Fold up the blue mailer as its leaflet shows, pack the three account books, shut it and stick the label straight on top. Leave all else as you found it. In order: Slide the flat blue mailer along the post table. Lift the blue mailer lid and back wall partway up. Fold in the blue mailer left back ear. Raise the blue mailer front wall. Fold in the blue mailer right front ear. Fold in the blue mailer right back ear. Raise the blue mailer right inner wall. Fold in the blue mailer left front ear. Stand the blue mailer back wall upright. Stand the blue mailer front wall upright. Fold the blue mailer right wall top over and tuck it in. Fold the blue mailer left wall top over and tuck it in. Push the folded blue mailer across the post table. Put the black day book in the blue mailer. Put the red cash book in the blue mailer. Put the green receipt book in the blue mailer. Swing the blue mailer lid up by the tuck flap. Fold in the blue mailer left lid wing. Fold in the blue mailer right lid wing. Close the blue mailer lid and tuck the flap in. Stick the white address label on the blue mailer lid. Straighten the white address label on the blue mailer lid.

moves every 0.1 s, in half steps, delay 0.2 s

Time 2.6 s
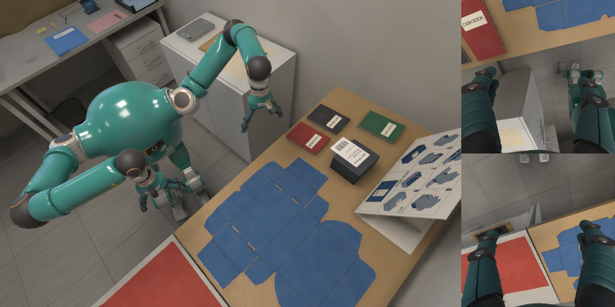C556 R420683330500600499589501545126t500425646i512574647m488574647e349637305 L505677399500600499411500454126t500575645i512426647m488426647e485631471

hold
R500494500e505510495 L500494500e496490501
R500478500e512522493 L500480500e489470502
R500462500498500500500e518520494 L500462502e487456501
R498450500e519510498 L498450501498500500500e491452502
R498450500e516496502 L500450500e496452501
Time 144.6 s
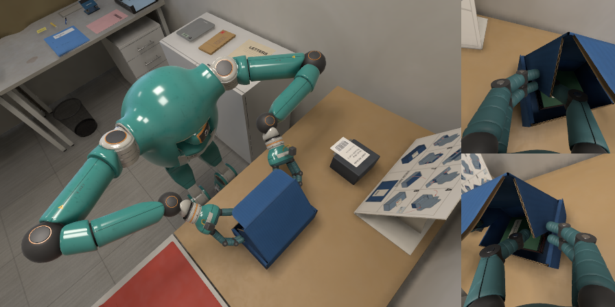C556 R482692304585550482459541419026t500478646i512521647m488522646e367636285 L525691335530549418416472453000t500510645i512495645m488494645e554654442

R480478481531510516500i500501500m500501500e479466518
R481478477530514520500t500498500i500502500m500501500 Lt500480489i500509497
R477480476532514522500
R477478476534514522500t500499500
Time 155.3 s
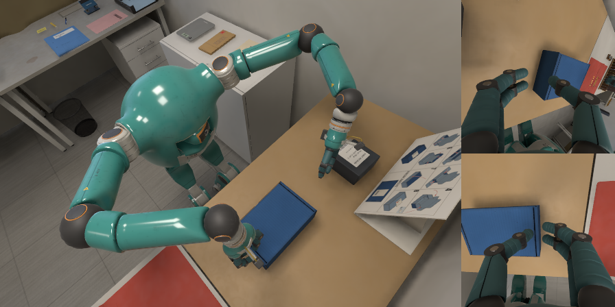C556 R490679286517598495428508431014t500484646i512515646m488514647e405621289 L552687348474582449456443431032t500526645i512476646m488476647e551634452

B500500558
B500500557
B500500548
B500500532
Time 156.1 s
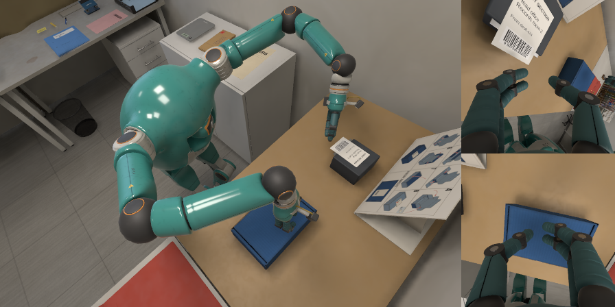C556 R520678308517598499447508416014t500484646i512515646m488514647e437621290 L565687384487582444474442423032t500526645i512476646m488476647e539634484

hold
R461500472500510500500 L502494509503476503500i500499500m500499500
R421500444500518500500 L503488515505452503500t500501500
R401500431500522500500 L500484516507444504500
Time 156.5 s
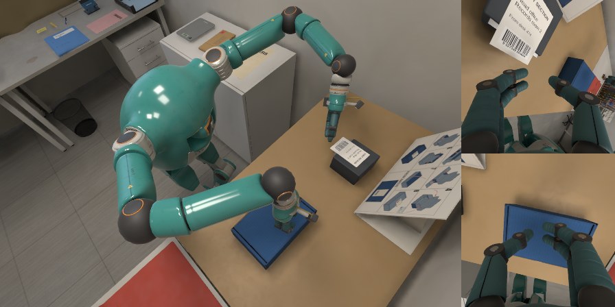C556 R520678308517598499446508416014t500484646i512515646m488514647e436621290 L565687383487582444474443423032t500526645i512476646m488476647e539634484

R403500432500522500500 L500484516507444504500i500499500
R407500433502522500500e402502481 L504486517507444506500
R414500440501520502500 L504486517507444506500t500501500i500499500m500499500
R445500462500512502500 L505484515507442506500
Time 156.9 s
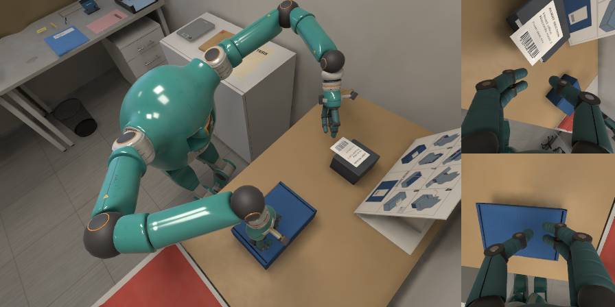C556 R501678294518598496434509425014t500484646i512515646m488514647e416622283 L566684387506584446507446416034t500526645i512475646m488475647e536630489

R480502487 L505486515505444503500m500499500e496478493
L505502514498452500500
R502500500 L503516513489462493500
L500536510477478484500
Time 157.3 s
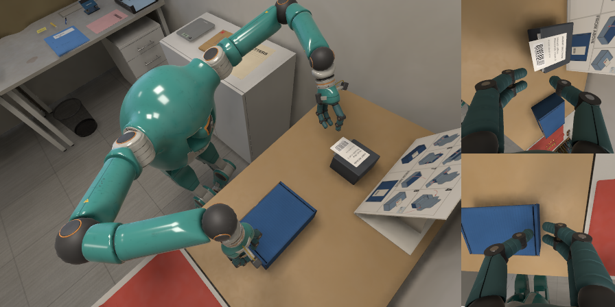C556 R489678286517598495428509432014t500484646i512515646m488514647e404622281 L568680391524587456542450424036t500527645i512474647m488474647e534626489

L499550506469492474500
L495542503474498479500
L496518501486500490500
hold
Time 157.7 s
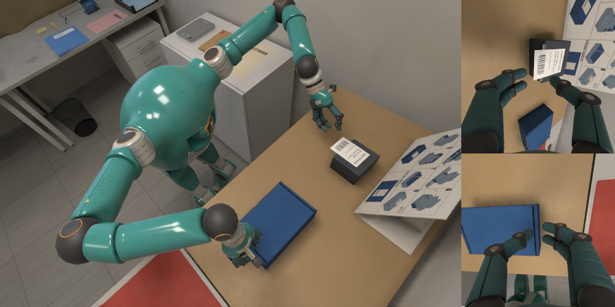C556 R489678286516599495428508432014t500484646i512515646m488514647e404622281 L568687393542576450548434442036t500527645i512474647m488474647e532629495

hold
L502502499t500499500m500501500
L511526490495500495500
L517548479490500491500t500497500i500502500m500502500
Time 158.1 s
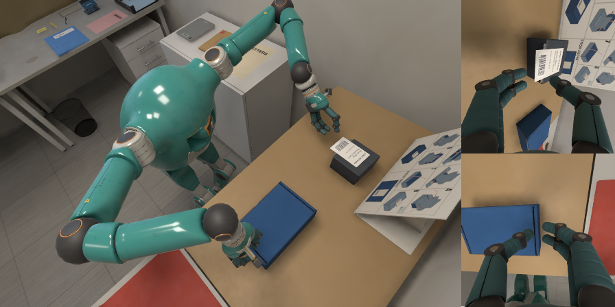C556 R489678286516599495428508432014t500484646i512515646m488514647e404622281 L568689392545570445545429446036t500527645i512474647m488474647e531630497

L521548472491502494500t500496499i500503499m500503499
L523534471495502495500t500497500i500503500m500503500
L523522471497500497500t500498500i500502500
L521512472t500493498i500505499m500506499
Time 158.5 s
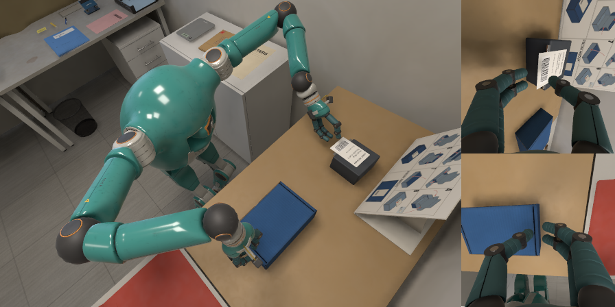C556 R489678286516599495428508431014t500484646i512515646m488514647e404622281 L571697389548566441542425449032t500525645i512475646m488476647e534634494

L514506483t500498500i500501500m500501500
Lt500494499i500505499m500505499
Lt500503502i500500501m500499501
Lt500499501i500502501m500503501
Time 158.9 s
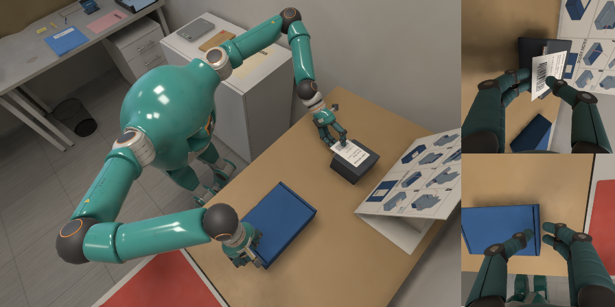C556 R489678286516599495428508431014t500484646i512515646m488514647e404622281 L575701383548564440541423450023t500520644i512479646m488480646e538637488

Lt500497501i500503501m500504501
Lt500495500i500505500m500505500
Lt500495500i500505500m500506500
Lt500495500i500505500m500506500
Lt500495500i500505500m500506500
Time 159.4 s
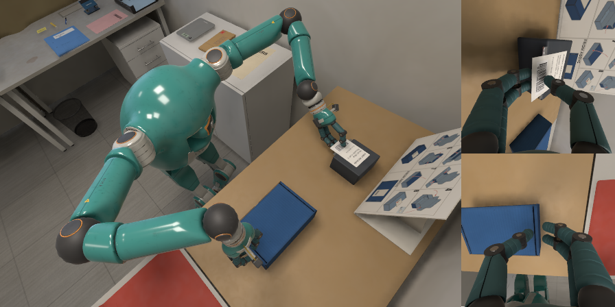C556 R489678286516599495428508431014t500484646i512515646m488514647e404622281 L575701383548564440541423450017t500517646i512483647m488484647e538637488

Lt500495500i500505500m500506500
Lt500495500i500505500m500506500
Lt500500499i500505500m500506500
Lt500501499i500505500m500502499
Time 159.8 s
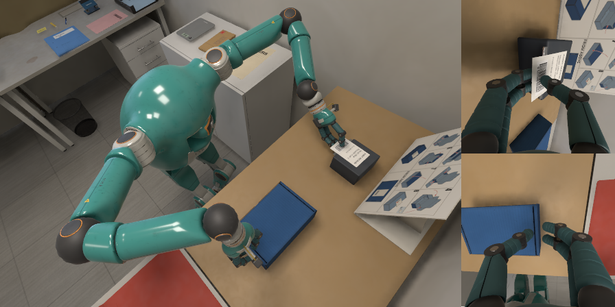C556 R489678286516599495428508431014t500484646i512515646m488514647e404622281 L575701383548564440541423450005t500512646i512488647m488490647e538637488

Lt500497499i500501500m500503499
Lt500490497i500504498m500505497
Lt500485494i500507496m500509496
Lt500483492i500510494m500512494
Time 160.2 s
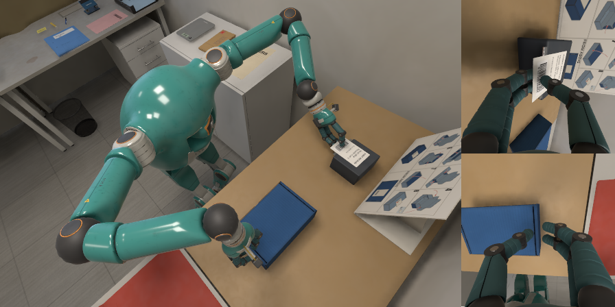C556 R489678286516599495428508431014t500484646i512515646m488514647e404622281 L575701383548564440541423450002t500512645i512493647m488493647e538637488

Li500510495
Lt500485493i500509496
hold
Li500508496
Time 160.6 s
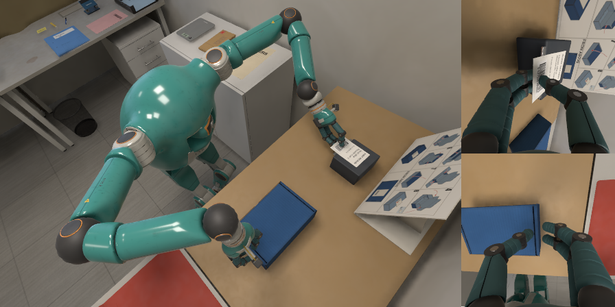C556 R489678286516599495428508431014t500484646i512515646m488514647e404622281 L576700383549564440540423451000t500509645i512494645m488495646e538637488

hold
L500500502
L500480500505500503500e497478495
L503458497507500506500
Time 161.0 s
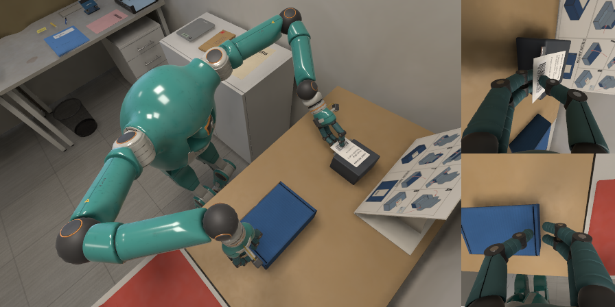C556 R489678286516599495428508431014t500484646i512515646m488514647e404622281 L576700383549564440540423451000t500509645i512494645m488495646e538637488

L506440491507500506500
L511434486505500505500
L514430483503500503500
L509430481503500503500
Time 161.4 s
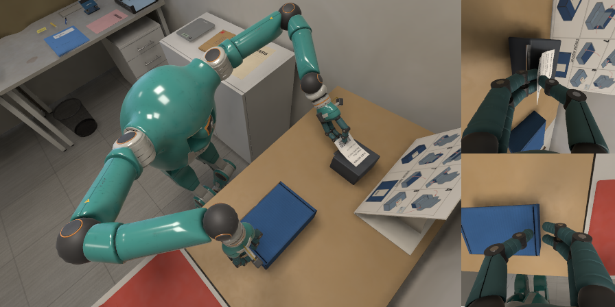C556 R489678286516598495428508431014t500484646i512515646m488514647e404622281 L577690382546568443543427447000t500507645i512495645m488495646e537632487

L488438472502500500500e498468481
L462452460e504474468
L434474441500498498500e512482449
L417490427e516484426
